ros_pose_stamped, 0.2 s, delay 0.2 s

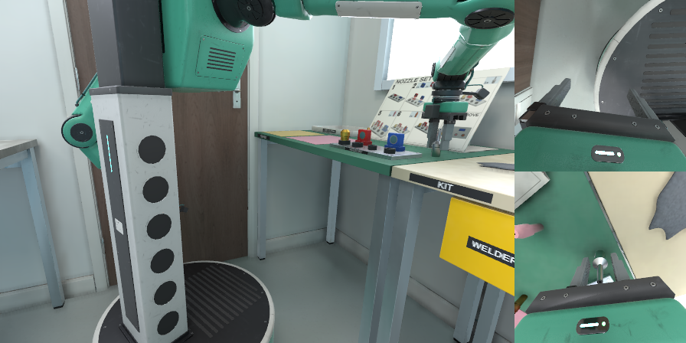R 510 -551 835, 0 0 -100, -69 -72 0, 41. L 83 262 362, 9 0 -100, -21 -98 -2, 110. Base. Camera -402 -665 941, 72 65 -24, 67 -74 1
right_pose: {position: {x: 0.5098, y: -0.5514, z: 0.8348}, orientation: {x: 0.928, y: -0.374, z: 0.000, w: 0.001}}
right_gripper: {position: 0.0408}
left_pose: {position: {x: 0.0833, y: 0.2624, z: 0.3617}, orientation: {x: -0.993, y: 0.108, z: -0.045, w: 0.004}}
left_gripper: {position: 0.1100}
base: {forward: 0.0000, left: 0.0000, turn_left: 0.000}

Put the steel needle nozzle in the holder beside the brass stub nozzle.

right_pose: {position: {x: 0.5102, y: -0.5513, z: 0.8346}, orientation: {x: 0.928, y: -0.374, z: 0.000, w: 0.001}}
right_gripper: {position: 0.0148}
left_pose: {position: {x: 0.0833, y: 0.2624, z: 0.3618}, orientation: {x: -0.993, y: 0.107, z: -0.045, w: 0.004}}
base: {forward: 0.0000, left: 0.0001, turn_left: 0.000}
